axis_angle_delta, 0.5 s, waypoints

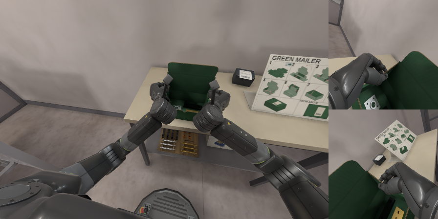R 554 -101 1045, 89 30 -33, 32 -95 0, 0, tips 16 40 124, 21 55 125, 4 53 124, -12 54 121, -28 51 110. L 554 119 1045, 89 -31 -33, -33 -95 0, 0, tips 16 -40 124, 21 -55 125, 4 -53 125, -12 -54 121, -28 -51 109. Base. Head 13 45. Camera 91 18 1384, 66 16 -73, 23 -97 -1

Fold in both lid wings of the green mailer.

right position: -2.7 0.1 -4.2; rotation: 0.22 -0.57 0.79 8.6; thumb: -0.1 1.4 -0.5; index: -0.1 -0.9 -0.3; middle: 0.1 -0.4 -0.1; ring: 0.0 0.0 0.0; little: 0.0 0.0 0.0
left position: -2.7 -0.1 -4.3; rotation: -0.23 -0.58 -0.78 8.6; thumb: 0.0 -1.5 -0.6; index: 0.0 0.9 -0.3; middle: 0.0 0.5 -0.2; ring: 0.0 0.0 0.0; little: 0.0 0.0 0.0
base: 0.0 0.0 0.0
